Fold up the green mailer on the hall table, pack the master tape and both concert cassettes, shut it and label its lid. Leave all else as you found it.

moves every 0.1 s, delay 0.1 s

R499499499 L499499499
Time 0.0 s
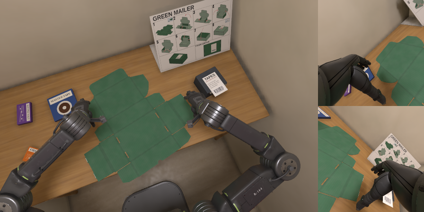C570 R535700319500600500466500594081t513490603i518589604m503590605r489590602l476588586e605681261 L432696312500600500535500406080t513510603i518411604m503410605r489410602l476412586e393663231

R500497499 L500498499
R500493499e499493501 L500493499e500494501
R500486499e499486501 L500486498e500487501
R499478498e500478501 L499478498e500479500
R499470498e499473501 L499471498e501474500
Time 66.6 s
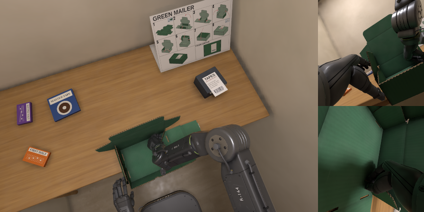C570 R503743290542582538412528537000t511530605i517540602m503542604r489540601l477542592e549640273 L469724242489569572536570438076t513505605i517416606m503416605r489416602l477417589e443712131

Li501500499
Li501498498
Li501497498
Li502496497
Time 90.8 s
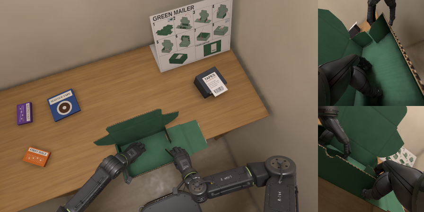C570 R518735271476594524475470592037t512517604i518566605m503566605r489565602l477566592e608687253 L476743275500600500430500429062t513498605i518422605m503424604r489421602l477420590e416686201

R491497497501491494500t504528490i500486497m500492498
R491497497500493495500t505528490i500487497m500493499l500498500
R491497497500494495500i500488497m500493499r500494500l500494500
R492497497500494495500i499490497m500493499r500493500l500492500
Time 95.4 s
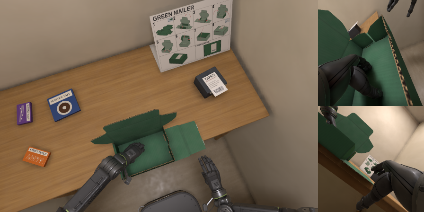C570 R551748262468559574485420558081t512489603i518589604m503590606r489590602l477585587e629696210 L476743275500600501430501428062t512500605i516426605m503424605r489421602l477420590e416686200

R493532504508504527500e463543465
R490529509507504528500e458541470
R487527515506504528500e451540477
R485524521505504527500e447537486
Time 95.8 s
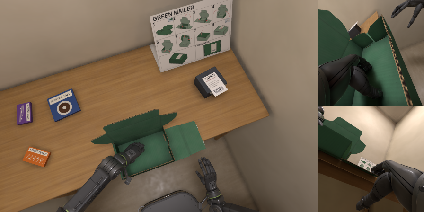C570 R549756263457543580509414551081t512490603i518589604m503590606r489590602l477586587e620706202 L476743275500600501430501428062t512500605i516426605m503424605r489421602l477420590e416686200

R483515531503503520500e454528499
R482504538502502513500e466519510
R487498532
hold
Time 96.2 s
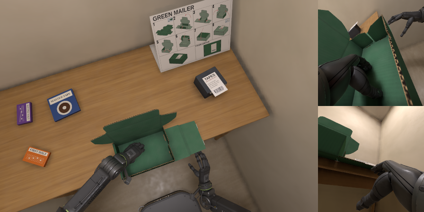C570 R543760274451529583529416546081t512490603i518589604m503590606r489590602l477586587e604717202 L476743275500600500430501428062t512500605i516426605m503424605r489421602l477420590e416686200

R498499508
hold
hold
hold
R502486500498499499500t500504502i500497501m500497500r500497500l500498501
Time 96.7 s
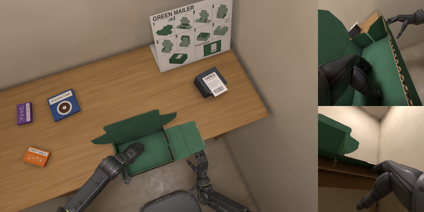C570 R542760276452529583529416546081t512490603i518589604m503590606r489590602l477586587e603717202 L476743275500600500430501428062t512500605i516426605m503424605r489421602l477420590e416686200

R502471500497498497500t500509502i499498501m500499500r500494500
R501458498495497495500t500519503i499493502m500496500l500498501
R497454497494496493500t501524502i499491502m500496500r500497500l499500500
R493453495493495491500t501529499i500488502m500493500
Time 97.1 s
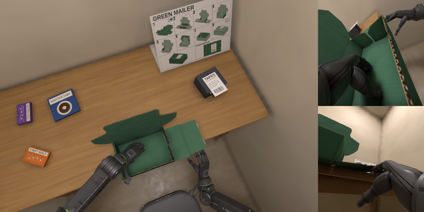C570 R542751276451534581526417550069t512503606i517583606m503586606r489585602l477582589e612712201 L476743275500600500430501428062t512500605i516426605m503424605r489421602l477420590e416686200

R489453494492494489500t501521497i500491501m501495500r500498500l499501500
R483455492491494487500t501516496i500493500m501494500r500496500l500499500
R478457490491494486500t499480499i501503497m500494499r500492500l500495502
R473461488490494486500t499472501i502514496m500500499r500498500l500499501
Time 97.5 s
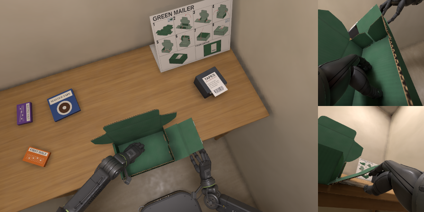C570 R540739274452545575515420558033t514527604i517567609m504580606r489582602l477582589e619708199 L476743275500600500430501428062t512500605i516426605m503424605r489421602l477420590e416686200

R469464487489494487500i502516495m500502500
R464469486488494487500t500488499i502515494r500502500
R462474486489494486500i500503498m500499500r500499500l500499500
R464483488495493485500t500504500i500495501m500497500r500498500
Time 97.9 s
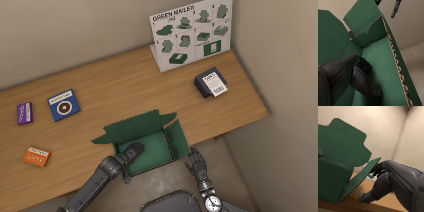C570 R529727270456563565498428569068t513500605i518582603m503579605r489580602l477580590e617709197 L476743275500600501430501428062t512500605i516426605m503424605r489421602l477420590e416686200

R469490491501493484500t500513501i499488503m500494500r500491500l500494502
R478496495506494488500t501524499i500484502m500492500l500495501
R486499499507496493500t501524497i500484500m500492499r500493500l499496500
R491501501507498497500t502525493i500482498m500490498r500495500l499498499e494504504
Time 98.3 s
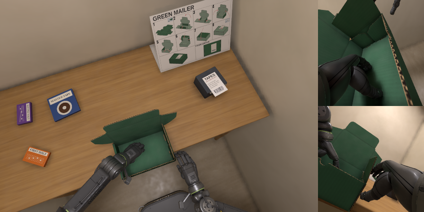C570 R521724267462569562484429569049t513512605i517573605m504573605r489573602l478572592e613712200 L476743275500600500430501428062t512500605i516426605m503424605r489421602l477420590e416686200

R493502501506499498500t499490500i501497500m500497500l499500499
R493502501506499499500
R494502502506498499500
R493502502506498499500t500493501
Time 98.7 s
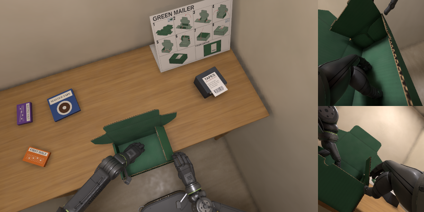C570 R518724267463565567481425563039t513515604i516566605m504567605r489568602l477570592e611713200 L476743275500600501430501428062t512500605i516426605m503424605r489421602l477420590e416686200

R494502502506498499500i502501500
R495502502
Ri503501501
hold
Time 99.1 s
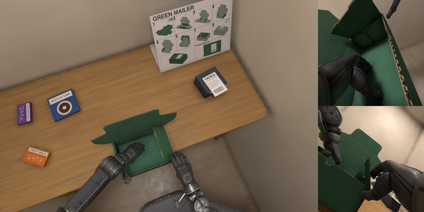C570 R517724268463561570480421558044t513511605i516568605m504567605r489568602l477570592e610714200 L476743275500600501430501428062t512500605i516426605m503424605r489421602l477420590e416686200

Ri503500501
hold
Ri502499500
Ri502498500
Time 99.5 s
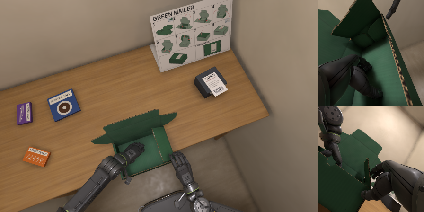C570 R516724268463561570479421558044t513511605i518569606m504567605r489568602l477570592e610714201 L476743275500600501430501428062t512500605i516426605m503424605r489421602l477420590e416686200

Rt500502500i501501500m500499501r500498500
R497503500499499496500i500499499m500500501r500495500l500494500
R493504499498498491500t500508499i499496499m500498500
R491506499498497487500
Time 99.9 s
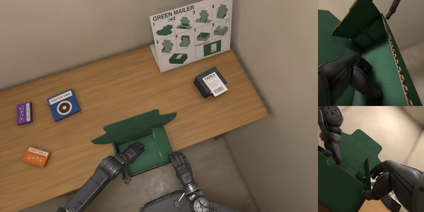C570 R516724268463561570479421558043t513512605i518569606m504567606r489566602l477569592e609714201 L476743275500600501430501428062t512500605i516426605m503424605r489421602l477420590e416686200

R490508500497497485500
R491510500496497484500
R492510500495497482500
R494509500495497480500t500504500i501495500m500497500r500496500l500497500
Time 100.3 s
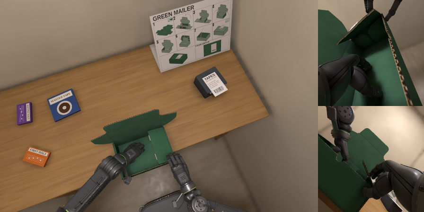C570 R513726268472569567464428559035t513519604i517567605m504565605r489563602l477564592e607716204 L476743275500600501430501428062t512500605i516426605m503424605r489421602l477420590e416686200

R494508501495498480500i501494500
R496506501496498484500m500496500l500497500
Rt501503500i500495500m500496500r500497500l500497500
R499503501t501504499m500495499
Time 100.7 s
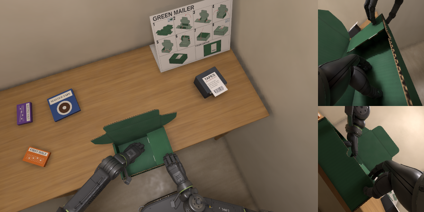C570 R512729267485576563450439562029t512521604i518563605m503564605r489559602l477561592e604717208 L476743275500600501430501428062t512499605i516426605m503423605r489421602l477420590e416686200

Ri500497500r500497500l500497500
Rt501504499i500497500
Rr500499500
Rt502503500
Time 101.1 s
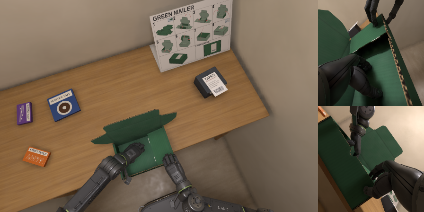C570 R512729267486577562448441562026t512523603i517561605m503562605r489557602l477558592e604717209 L476743275500600500430501428062t512499605i516426605m503423605r489421602l477420590e416686200

Rt501501500i500499500m500497500
R501501501497501500500t501500500m500499500
R502500500493501500500t500500499i500501500m500501500r500501500
R503500499490500500500t500499500l500501500
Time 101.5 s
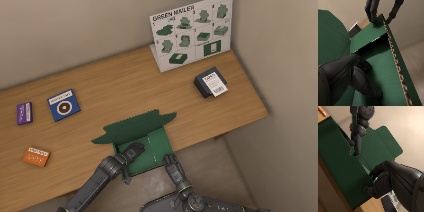C570 R512729267487577562448441562026t512522604i517561605m503562605r489558602l477558592e604717209 L476743275500600500430501428062t512499605i516426605m503423605r489421602l477420590e416686200

R504500499487500500500t499500500i500499500m500499500r500499500l500501500
R505499500487495499500t500499500i500500499m500499500r500499500
R506499501487489499500i500500499m500499500r500499500l500501500e520483528
R507500503487482498500t500493500i500506500m500505499r500505500l500507500e530474537
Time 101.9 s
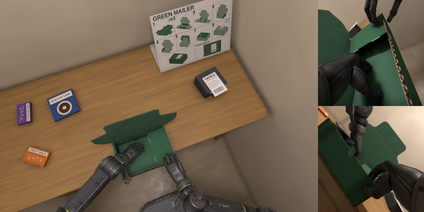C570 R513729266486585551446450568029t512522603i517561605m503565606r489561603l477559592e605715213 L476743275500600500430501428062t512499605i516426605m503423605r489421602l477420590e416686200

R508500505487478498500t500492501m501507500r501509499l500513500e534466542
R508500506488476498500t500491501i500505501m501506500r501511499l500510500e533461543
R507499507489476498500t500496501i500501500m501504500r501506500l500504500
R507499507489476497500t500494501i500504500m500504500r500504500l500503500
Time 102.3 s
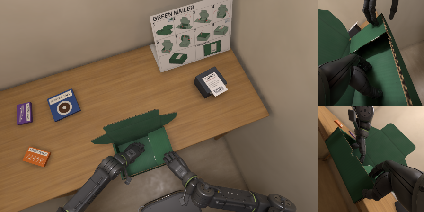C570 R514729267478591536430460559044t512513604i517568605m504571605r490570602l477570592e615704226 L476743275500600500430501428062t512499605i516426605m503423605r489421602l477420590e416686200

R507499508490475497500t500498500i500501500m500501500r500498500l500501500
R506499508491475497500t501497500i501503500m500502500r500499500l500502499
R505499509493474498500
R503500510494474498500m500499500l500501500
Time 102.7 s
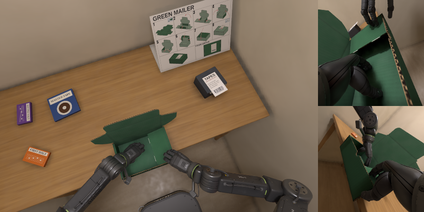C570 R516729268475594522416467544049t512510604i517570605m504574605r490570602l477571592e620694235 L476743275500600500430501428062t512499605i516426605m503423605r489421602l477420590e416686200

R502501511495474499500i499500500m500501500
R501502512495475499500t500501500i499500500m500499500l500499500
R501502512496475499500t500506500i500497500m500499500
R500502512497475499500t500508499i500496500m500498500
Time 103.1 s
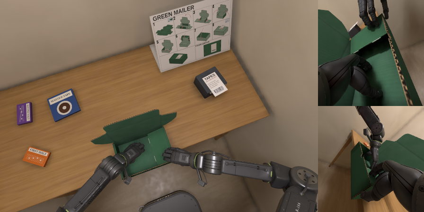C570 R516729270472596508406471516051t513509605i517571605m504575605r490571602l477572592e621680247 L476743275500600500430501428062t512499605i516426605m503423605r489421602l477420590e416686200

R499502512498474499500t500507499i500496500l500498500
R498501512498474500500t500496500i500499500m500495500l500501500
R496501511498474500500t500498501m500498501l500499500
R496503509499477499500t500502500i500498500m500499500l500497500
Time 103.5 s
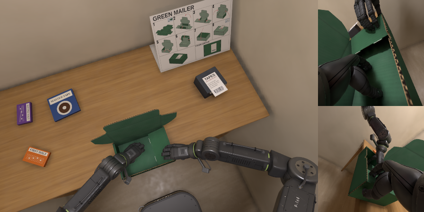C570 R516729272473596499404473493043t513515604i518569605m504573605r490570602l477571592e617678252 L476743275500600500430501429062t512499605i516426605m503423605r489421602l477420590e416686200

R494506507500483496500t500509499i500496500r500499500
R495509505501489493500m500499500
R495511504502493491500t500506499i499495500m500498500l500498500
R497512504503495490500r500499500
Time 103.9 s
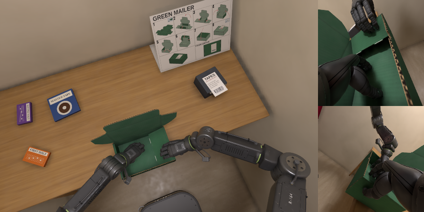C570 R514731275477597493407476472038t513518604i518568605m504572605r490570602l477568592e610680257 L476743275500600500430501429062t512500605i516426605m503423605r489421602l477420590e416686200

R497513504503497491500
R498511503503499493500i500498500
R499508502502500495500r500499500
Rt499506500i500496500m500499500l500499500
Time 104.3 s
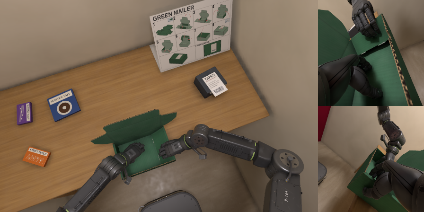C570 R514734276486599495406485468037t513519604i518567605m504570605r490569602l477567592e607680259 L476743275500600500430501428062t512500605i516426605m503424605r489421602l477420590e416686200

R500503501t499507499m500498500
Rt500508499i500495500r500499500l500498500
Rt500510498i500494499m500497500
Rt500511498i500493499r500498500l500498500
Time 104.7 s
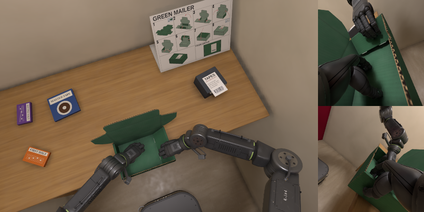C570 R514734276488599496406487468035t513520604i518565605m504568605r490568602l477565592e606680259 L476743275500600500430501428062t512500605i516426605m503424605r489421602l477420590e416686200

Rm500498500
R499503500500500499500t500514497i500493500m500498500r500498500
R500506501501500497500t500515496i500492499r500498500
R501509502502500495500t500516496i499491499m500497500r500498500l500499500
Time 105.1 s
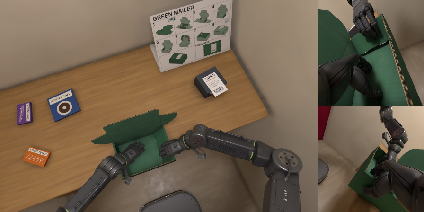C570 R514734276488599496406487468032t513521604i518564605m504566605r490566602l477564592e606680259 L476743275500600501430501428062t512500605i516426605m503424605r489421602l477420590e416686200

R502512502503500493500t500517495i499491498m500497499r500498500
R502512502502501494500t500517495i499491498m500497499r500498500l500498500
R502509501500501498500t501517494i500492498m500497499r500498500l500497500
R502505501498501503500t501517495i500493499m500497500r500497500
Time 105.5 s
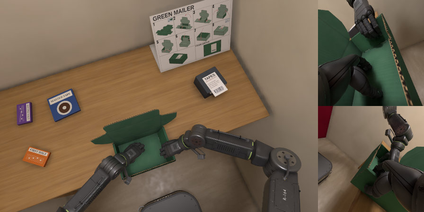C570 R515737276494600498406494467021t513527603i517558604m504562604r490564602l477562592e605680260 L476743275500600501430501428062t512500605i516426605m503424605r489421602l477420590e416686200

R502504501497500507500t501517495i500491499
R502503501497500509500t501517494i500489498m500497500r500497500
R502503501497500510500t501518494i499487497r500497499l499499500
R502503501497501509500t501518493i499486496m500496499r500497499
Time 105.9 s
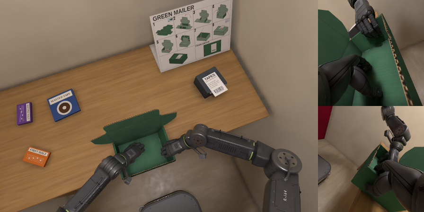C570 R516737277487599495406486467019t513529602i518560605m504561605r490561602l477560592e607681258 L476743275500600501430501428062t512500605i516426605m503424605r489421602l477420590e416686200

R501502501t502519492i499485496
R500502501499501504500
Rt502520491i500484495m500495498r500497500
R499502500
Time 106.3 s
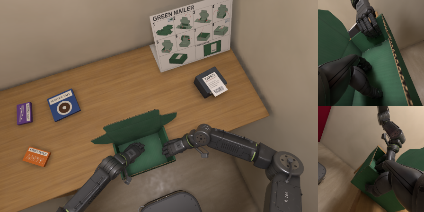C570 R516737277481598493407480468018t513530602i517560605m504561605r490560602l476560592e608682257 L476743275500600501430501428062t512500605i516426605m503424605r489421602l477420590e416686200

Rt502522491i499483495m500494498
Rm500495498r500496499
Ri499484495
hold
hold
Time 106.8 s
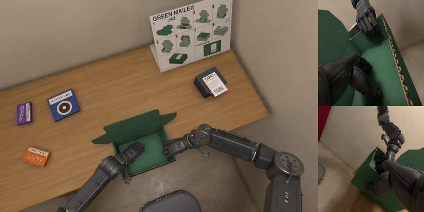C570 R516737277480598493408479468017t513530603i517559605m504559604r490559602l476560592e609682256 L476743275500600501430501428062t512500605i516426605m503424605r489421602l477420590e416686200

R500501501498500503500
R501500501497500507500
R502499501496500511500
R503499501496501512500
R502499501497501509500
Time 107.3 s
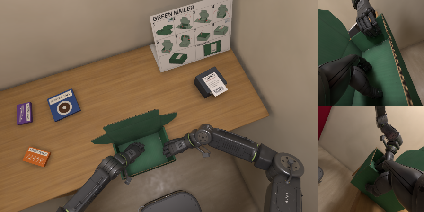C570 R516737277473596490410472468016t513530603i517559605m504559604r490559602l476560592e610684254 L476743275500600500430501428062t512500605i516426605m503424605r489421602l477420590e416686200

hold
Rt502520491r500496499l501498500
hold
hold
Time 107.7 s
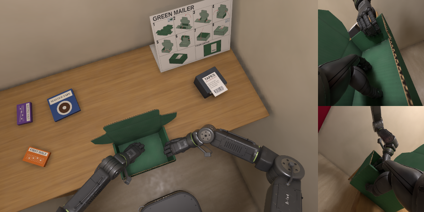C570 R516736277468594489411466469016t513531602i517559605m504560604r490559602l477560592e610685253 L476743275500600500430501429062t512500605i516426605m503424605r489421602l477420590e416686200

R497499499502500496500t502516494i500488497m500496499r500497499l500498500
R494500498503500492500t500505498i500496499m500499499r500499500l500499500
R491500497504501488500t500499500i500501500m500501500r500501500l500501500e490488514
R489502497505501486500i500502500m500502500r500502500l500502500
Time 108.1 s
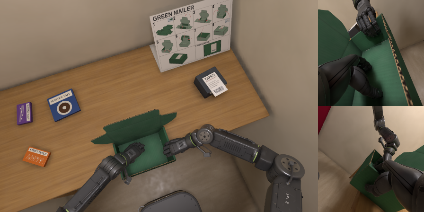C570 R516736277473596491410471468018t513528603i517558605m504559603r490559602l477559592e610684254 L476743275500600501430501428062t512500605i516426605m503424605r489421602l477420590e416686200

R490504497505501486500t500500499i500503500m500503500r500503500l500503500
R493507497504500488500t500502499i500503500m500503500r500503500l500504500
R495509498503500489500t500503499i500503500m500504500r500503500l500504500
R497510498503500490500t500505499r500501500
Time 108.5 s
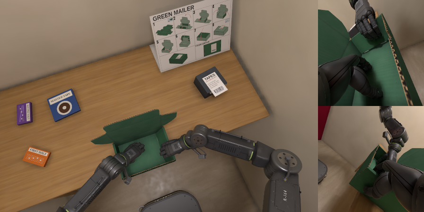C570 R514737276487599496406486468029t513521604i518563605m504563604r489562602l477563592e606681258 L476743275500600501430501428062t512500605i516426605m503424605r489421602l477420590e416686200

R497510499503500490500t500507499
R498510499503500490500t500499500i500501500m500499501r500497500l500497500
Rt500498501m500497502r500500501l500495500
R500504499501500497500
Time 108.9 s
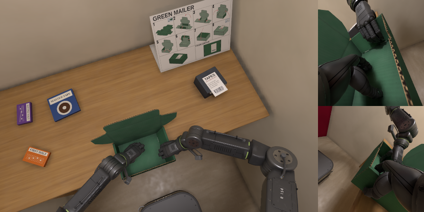C570 R513740276498600499405498468034t512518604i518565605m504564605r489563602l477562592e602680261 L476743275500600500430501428062t512500605i516426605m503424605r489421602l477420590e416686200

R502502500500500501500m500501500r500499500l500498500
R504501501499500503500t501513497i500494499m500499499r500497499l500501500
R504500501498500505500t502524493i500488498m500495498r500496499
R504499501498500507500t503531488i500483497m500492498r500495499
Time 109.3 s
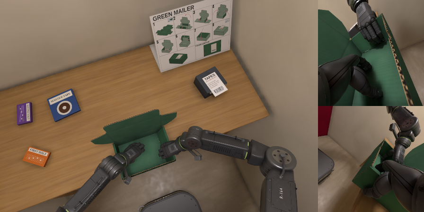C570 R514741276496600498405496468027t512522604i518561604m504563604r489561602l477561592e603680260 L476743275500600500430501429062t512500605i516426605m503424605r489421602l477420590e416686200

R503498501497500509500t503527489
R502497500497500510500t503528488i499485496m500493498r500496499l500497500
R502497501497500510500i499484496m500492499
R502496501497500510500i499484495m500492498l500496500
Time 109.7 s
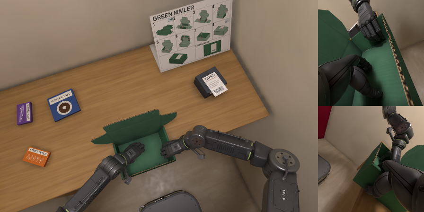C570 R515741277488599496406487468020t512526603i518559605m504559604r489559602l477560592e605681259 L476743275500600500430501429062t512500605i516426605m503424605r489421602l477420590e416686200

R502496501497500509500r501497500
R501496501497500508500t504527488i500485495m500493498r501497500l500497500
R501495501497500508500
R501495501498500507500t504527488i500486496m500493499r500497499l500497500
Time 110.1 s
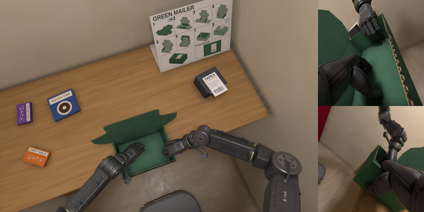C570 R516740277478597492408477468014t513529603i518554604m504555604r490556602l477556592e608684256 L476743275501600500430501429062t512500605i516426605m503424605r489421602l477420590e416686200

Rm500494498r500497499
R501496500499501503500
Rt503528487
Rr500499500
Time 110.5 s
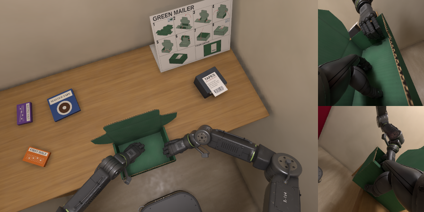C570 R516740277475596491409474468013t513528604i518553605m503554604r490554601l477555592e608684255 L476743275500600500430501429062t512500605i516426605m503423605r489421602l477420590e416686200

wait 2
R499499500498500496500r500498500
R499502501497500490500
R498504501496500485500
R498506501495499482500l501498500
